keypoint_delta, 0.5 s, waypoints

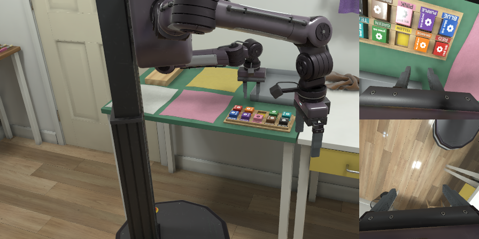R 288 597 920, 0 100 0, -7 0 100, 110. L 248 797 1595, 0 100 0, -96 0 27, 39. Base. Camera 862, -3 49 87, 100 7 0

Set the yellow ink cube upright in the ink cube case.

R500500500500500500500500500 L422498689491500490509501510 B500500500
